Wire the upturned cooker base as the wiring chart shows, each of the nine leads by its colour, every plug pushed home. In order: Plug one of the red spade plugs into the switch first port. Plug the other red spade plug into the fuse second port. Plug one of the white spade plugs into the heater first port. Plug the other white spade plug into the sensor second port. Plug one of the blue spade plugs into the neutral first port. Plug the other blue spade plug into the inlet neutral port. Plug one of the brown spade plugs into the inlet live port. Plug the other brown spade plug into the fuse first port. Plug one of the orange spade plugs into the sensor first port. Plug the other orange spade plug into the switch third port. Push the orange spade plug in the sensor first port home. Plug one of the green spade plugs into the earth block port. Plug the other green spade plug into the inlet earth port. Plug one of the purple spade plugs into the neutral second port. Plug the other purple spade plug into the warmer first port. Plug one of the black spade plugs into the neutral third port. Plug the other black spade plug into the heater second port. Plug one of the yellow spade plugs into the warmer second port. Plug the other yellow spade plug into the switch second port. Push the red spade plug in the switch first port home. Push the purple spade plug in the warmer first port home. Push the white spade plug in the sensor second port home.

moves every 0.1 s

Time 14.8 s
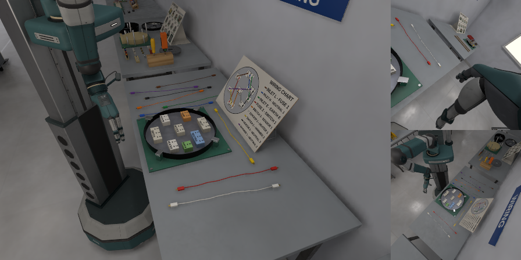C540 R431636413500600500550500413096t515488623i521606624m504606625e435505400

hold
Rm500498500
Ri498500500m500481499
Ri496500500m500456485
Ri495500500m501444462
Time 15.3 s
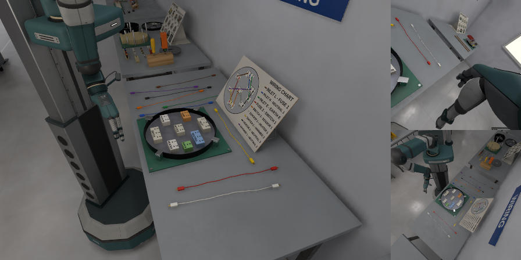C540 R431636413500600500550500413087t515488623i518605624m504574618e435505400

Rm502458456
Ri498500500m502481468
hold
Rm501498493
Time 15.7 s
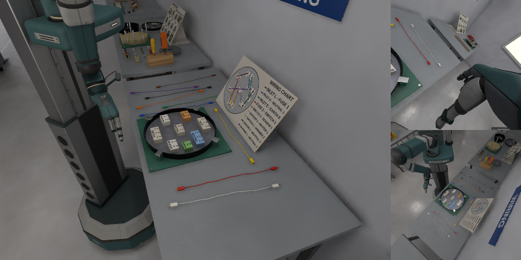C540 R431636413500600500550500413072t515488623i516605624m506544579e435505400

Rt500501500i499499500m500500495
R507502497500501497500t500511501i499489501
R519504491500503494500t500514501
R534507485500505488500t500515501i500485501
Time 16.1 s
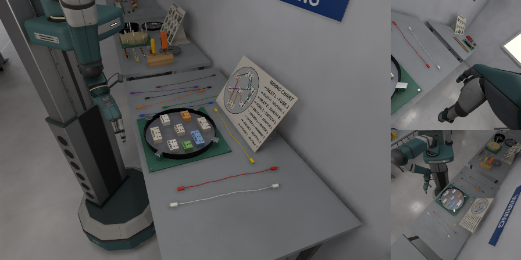C540 R437637411506600500547497412055t515499624i515595625m506544574e437506401

R549510481499507483500t500513500i500487500
R557513481500507480500t500513500i500487500
R561513484502507479500t500513500i500489500
R562513488503506478500t500512500i500488500
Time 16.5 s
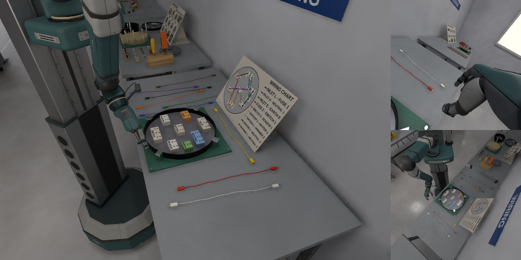C540 R461642403533594500536487408032t515514624i515579625m506544574e447512406

R563513492504505478500t500510500i500488500
R563513497506505477500t500509500i500490500
R564513501507504477500t500508500i500495500
R563514505508503477500t500502500i500497500
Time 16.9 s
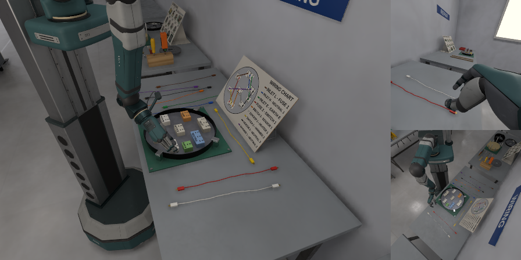C540 R488647402561579504526485404016t515525625i515569625m506544574e458523414

R563514509509502477500i500499500
R562515513511501478500t500505499i501492499m500500499
R561515517512500478500t500501500i500499500m500499500
R553513518512500480500t501507498i501493498m500500499
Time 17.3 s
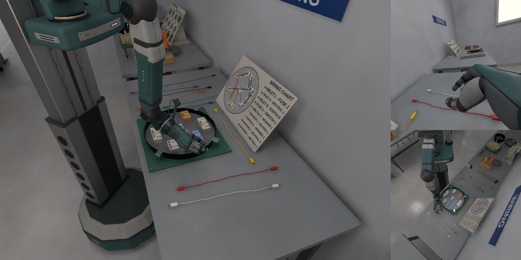C540 R514652408582555514521493402012t515527624i516565625m506543574e465538425

R540510516510499485500t500499500i500503500m500500501
R524506511506499491500t500499500
R510503505503500496500i499504501
hold
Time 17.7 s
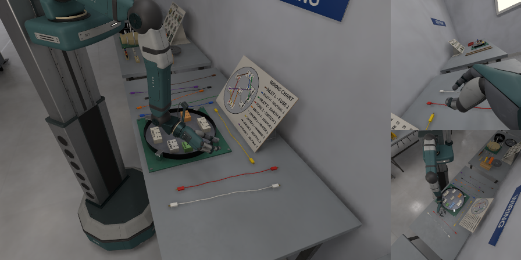C540 R523654412588544518521499402013t515527624i516567625m506544575e468546431

hold
hold
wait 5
R500499500e502500499
hold
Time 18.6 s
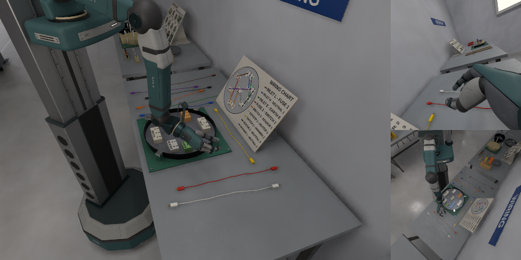C540 R523654412588544518521499402013t515527624i515567625m506544575e468546431

hold
Re502499500
hold
hold
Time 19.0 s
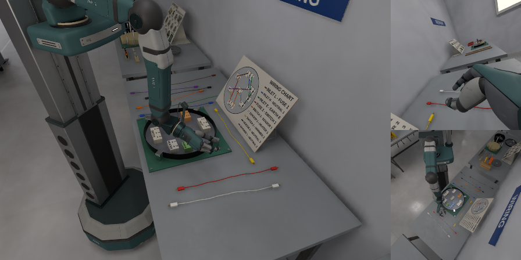C540 R523654412588544518521499402013t515527624i515567625m506544575e468546431

hold
hold
hold
hold
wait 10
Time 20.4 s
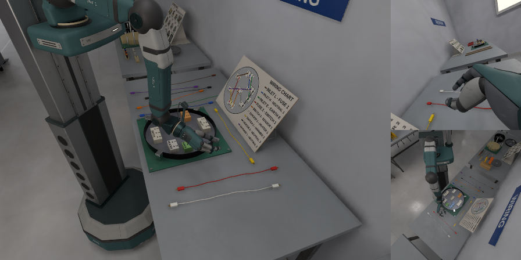C540 R523654412588544518521499402013t515527624i515567625m506544575e468546431

R498489496500501500500
R495477491500502500500
R492462485500503500500
R490451480500504500500
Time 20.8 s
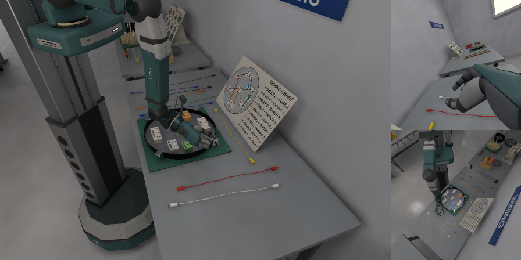C540 R521643408588544515518499402013t515527624i515567625m506544575e468537428

R490445478500505500500
R489444478500505500500
R488444479500505499500
R487444479500505499500
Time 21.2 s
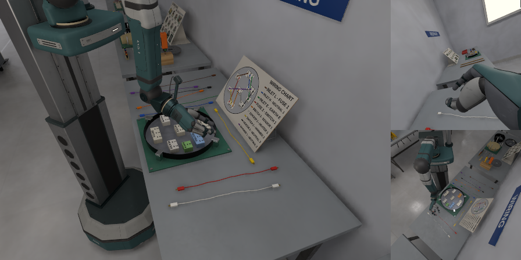C540 R516620398589544509510499401013t515527624i515567625m506544575e463514425

R487444479500505500500
R487444479500505500500
R487444480500505500500
R487444480500505499500
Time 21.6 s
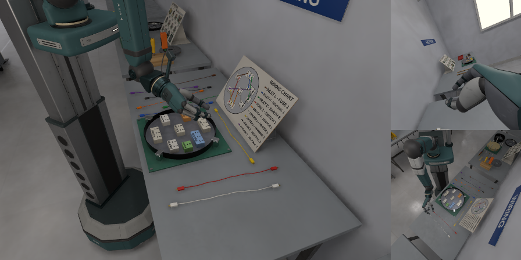C540 R510597390590544502503499400013t515527624i515567625m506544575e452492425

R486444480500505499500
R486446481499505500500
R488456484499504500500
R491469489500503500500
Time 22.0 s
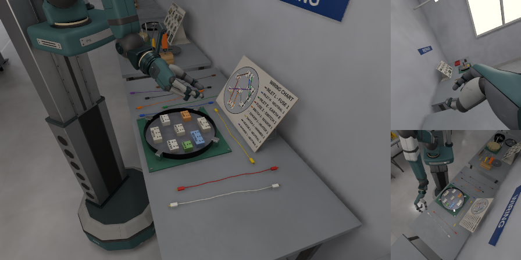C540 R505577383590544496497498400013t515527624i515567625m506544575e439474430

R495484494
hold
hold
hold
R500501500
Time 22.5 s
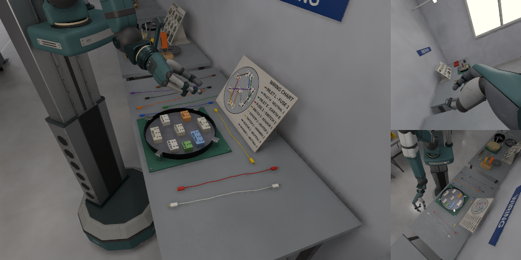C540 R504574382590544496496499400013t515527624i515567625m506544575e436471432

R500503500e500504500
R500507500e500508500
R500512500e500512500
R500516500e500516500
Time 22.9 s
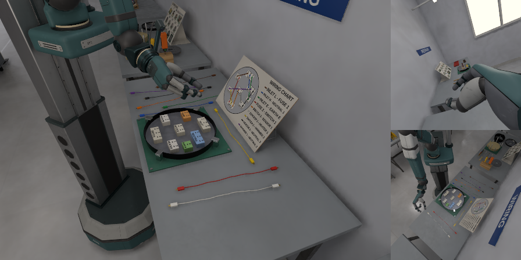C540 R504577382590544496496499400013t515527624i515567625m506544575e436474432

R500519500e500520500
R500522500e501522499
R500526500e503525497
R500526499e502525498
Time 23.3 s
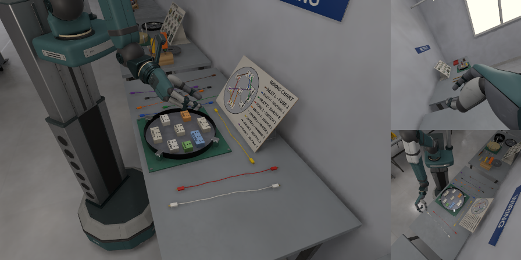C540 R504586382590544496496499400013t515527624i515567625m506544575e437483431

R500524499e501524499
R500521500e500521500
R500521501e500521500
R500522500e500522500
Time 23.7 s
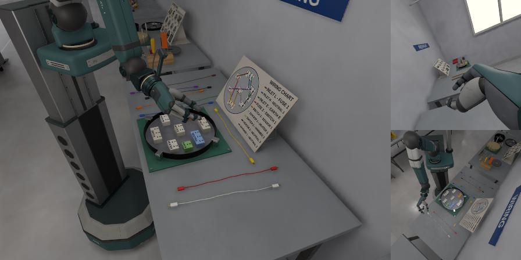C540 R504596382590544496496499400013t515527624i515567625m506544575e437492431

R500522500e500522500
R500521500e500521500
R500520500e499520501
R500521500e500522500
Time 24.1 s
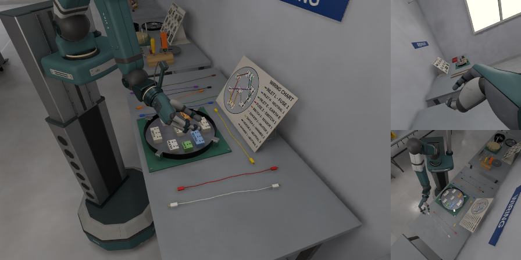C540 R504605382590544496496499400013t515527624i515567625m506544575e437501431

R500521500e500521500
R500521500e500521500
R500520500e499521500
R500522500e500522500
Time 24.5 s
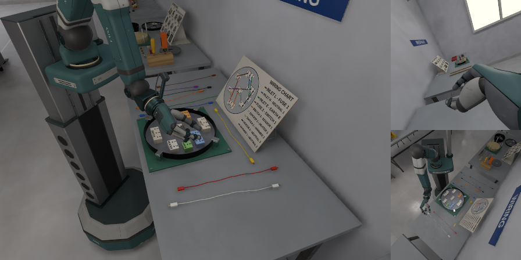C540 R504613382590544496496499400013t515527624i515567625m506544575e437510431

R500522500e500522500
R500521500e499521500
R499521500e500521500
R499521500e500521500
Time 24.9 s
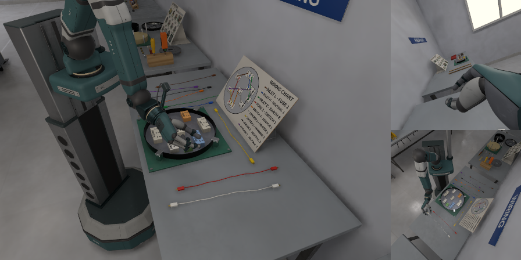C540 R504622382590544496496499400013t515527624i515567625m506544575e437519431

R500521500e500521500
R500521499e500521500
R500520500e500521500
R500521500e500521500
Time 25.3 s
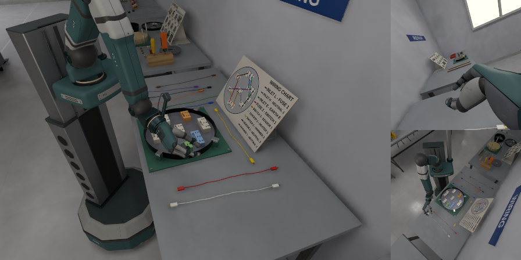C540 R504631382590544496496499400013t515527624i515567625m506544575e437527431

R500521500e500521500
R500521500e499521500
R500522500e500522500
R500522500e500522500
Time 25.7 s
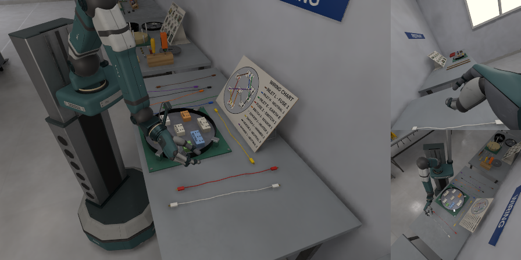C540 R504640382590544496496499400013t515527624i515567625m506544575e437536431

R500522500e500522500
R500521500e500522500
R500521500e500521500
R500519500e499520501
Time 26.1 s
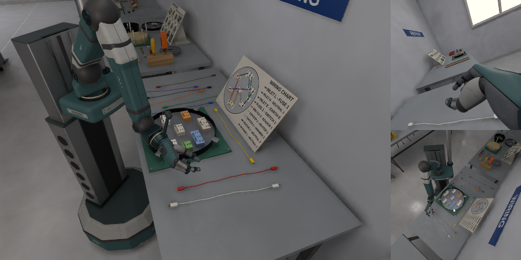C540 R504649382590544496496499400013t515527624i515567625m506544575e437545431

R500516500e497518503
R499512500e496514503
R499508500e498509502
hold
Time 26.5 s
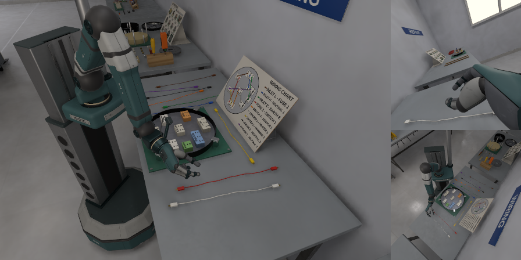C540 R504654382590544496496499400013t515527624i515567625m506544575e436551432

hold
hold
R502501487500502500500
R504500471500504501500
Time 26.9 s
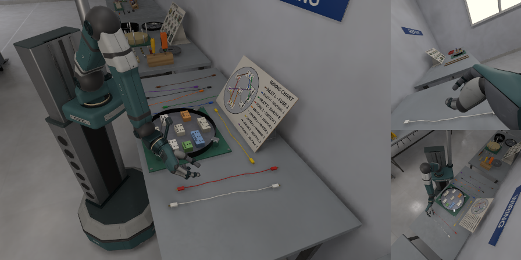C540 R504654380590544495495499400013t515527624i515567625m506544575e436552431

R505500453501506501500
R504500443501507501500
R502500447501507501500
R499500459501505501500
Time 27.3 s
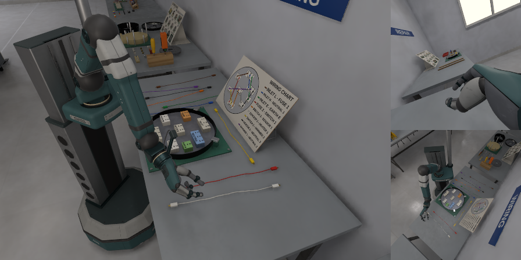C540 R507654360589545488487500401013t515527624i515567625m506544575e435556425

R498500477
hold
R498500498
hold
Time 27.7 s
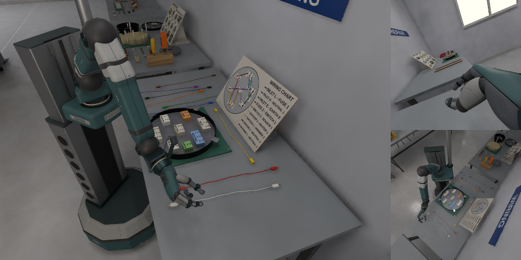C540 R506654354588546486484500401013t515527624i515567625m506544575e435557423

hold
hold
R500500500500500500500
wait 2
B499500506
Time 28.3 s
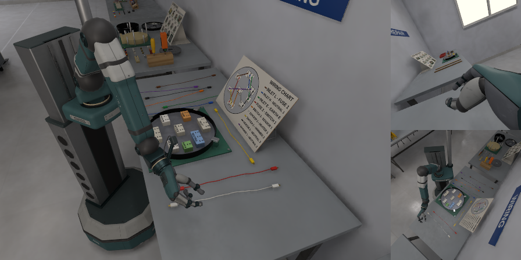C540 R506654354588546486484500401013t515527624i515567625m506544575e435557423

B498500517
B497500530
R500500501 B496500542
B495500553
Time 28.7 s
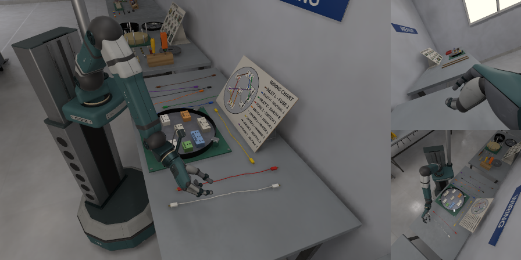C540 R516654367589546494494500400013t515527624i515567625m506544575e437557428

R500500501 B494500563
B493500571
R501500501 B493499576
B493499580
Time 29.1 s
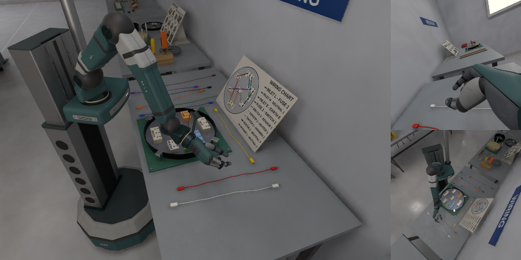C540 R533654398588545513514500401013t515527624i515567625m506544575e443557441

B492499582
B492499581
B492499579
B493499575
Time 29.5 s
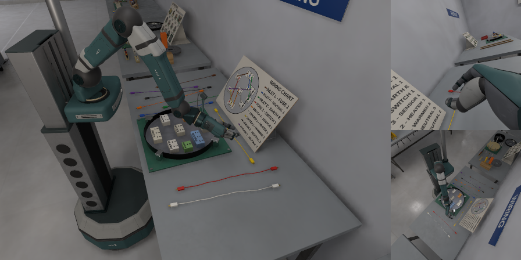C540 R544654436583545533537500407013t515527624i515567625m506544575e447557458

B493499569
B494500562
B495500552
R500500499 B496500541
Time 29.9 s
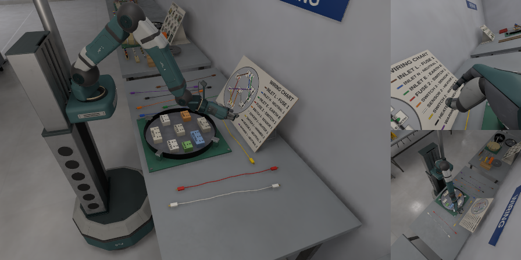C540 R546654465576545546552500414013t515527624i515567625m506544575e447557471

B497500529
B498500517
R500500499
hold
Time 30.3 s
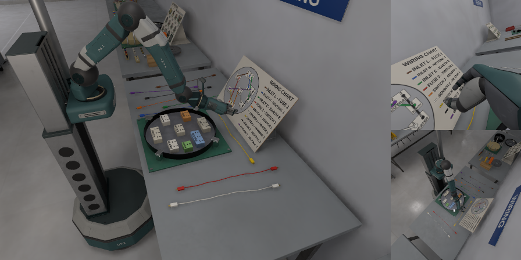C540 R546654472574546549555500416013t515527624i515567625m506544575e447557475

hold
hold
R507504491500501500500
R515508480500503500500
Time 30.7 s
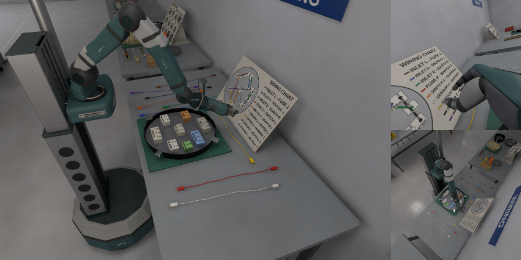C540 R548655470575546548554500416013t515527624i515567625m506544575e447558474

R524514466500505500500
R529517456500507500500
R530519451500507500500
R529519448500507500500
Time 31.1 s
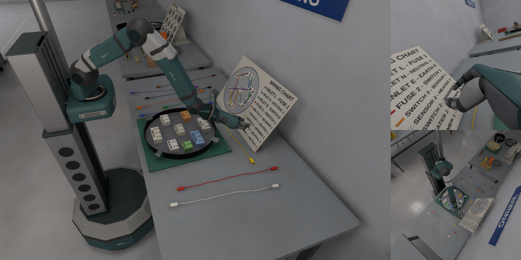C540 R560662453579546541546500411013t515527624i515567625m506544575e454567468

R527519445500507500500
R526518444500507500500
R524518444500507499500
R521518443500507499500
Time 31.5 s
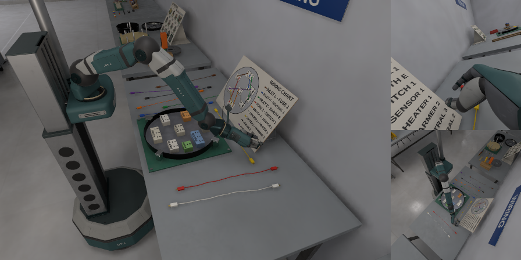C540 R571670431583545534538500407013t515527624i515567625m506544575e459581459

R519519442499507500500
R517519444499507500500
R514523458
R511526474500503500500
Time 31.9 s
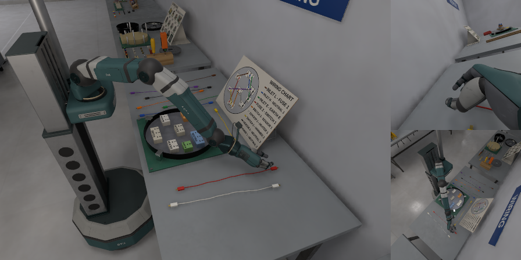C540 R578679412585546527531500405013t515527624i515567625m506544575e462598451

R508525488
R505519495
R502510498
R500504498
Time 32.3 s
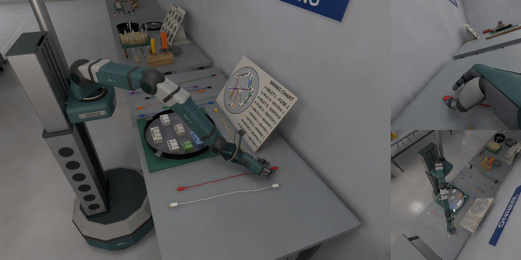C540 R580685411585546527530500405013t515527624i515567625m506544575e463608450

hold
hold
R500500501
hold
hold
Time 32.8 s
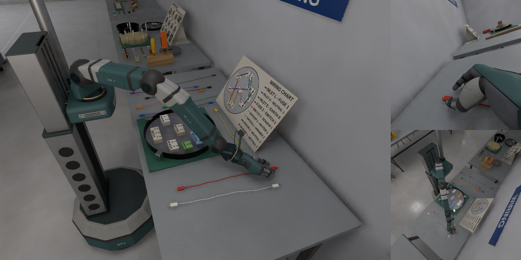C540 R580685410585546527530500405013t515527624i515567625m506544575e463608450

hold
R506501502500499500500t500502500i500497500m500500499
R511503504t501512498i502488497m500500497
R513507506500499500500t500505499i500495499m500500499
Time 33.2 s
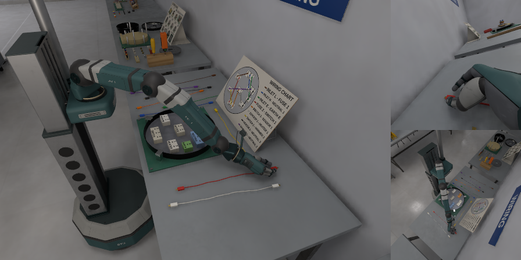C540 R583686412585546528531500405005t516532623i516560624m506544573e463611450

R512508505500499499500t501514496i502486496m500500498
R507510503t499500500i500501500m500500501
R503509501t499494502i499506502m500500502
R500508500t499491503i498511503m500500502
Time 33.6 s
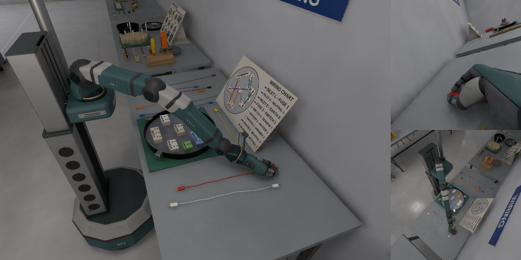C540 R586689413585545528532500405005t516533623i516561624m506543574e464618451

R500507500t499492502i498510502
Rt497495501
Rt497496501
Ri498506502
R500505499500500502500t496497501
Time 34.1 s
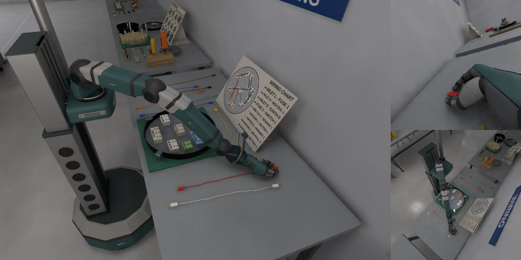C540 R586689413585544528532499405010t517529625i516564625m506544574e464619451

R500506499t496497500
Rt496498500i498505501
hold
R499507500
Rt495500499
Ri498506500
Rt496506499i499497500
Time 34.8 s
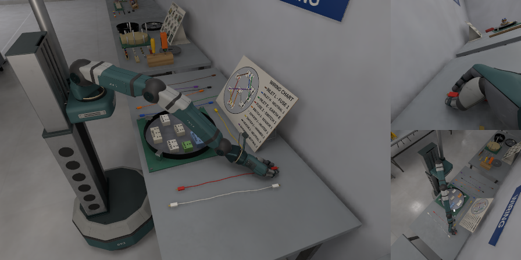C540 R586689412585545528532499405011t516528625i515564626m506544574e464619451

Rt498505500i500495500
hold
Rt499505500i501493500
R500507502t499506499i501492499
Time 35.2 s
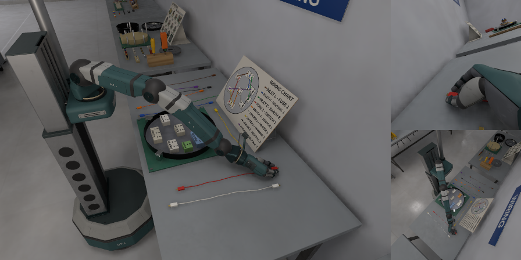C540 R586689412585545528532499405006t517531625i516561626m506544574e464619451

Rt498506499i500491499
Rt498502500
Rt498505498i500492497m500500499
R499507502501500502500t500510497i502488496m500500497
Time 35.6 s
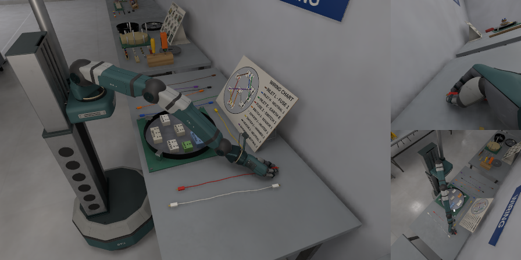C540 R586689412585545528532499405002t517533625i516558627m506544574e464619451

Rt500513495i502485494
Ri502486495m500500497
Ri502485495m500500497
Rm500500497
